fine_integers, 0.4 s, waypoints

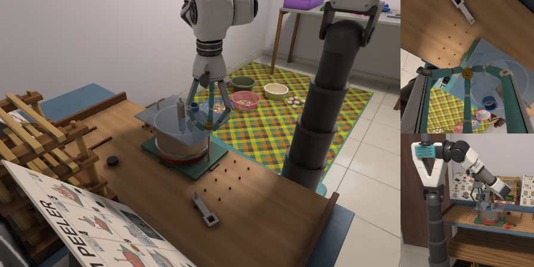R 421 -185 166, 0 0 -100, 3 -100 0, 25, tips 0 -18 199, 17 9 199, -16 10 200. Base. Camera 866 172 567, -60 -53 -60, -65 76 -2
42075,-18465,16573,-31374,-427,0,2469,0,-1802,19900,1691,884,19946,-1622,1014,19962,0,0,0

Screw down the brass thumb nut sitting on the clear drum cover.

42075,-18465,16573,-28477,-13233,27,3006,0,-2072,19800,1850,1030,19839,-1829,1047,19848,14,-8,-2
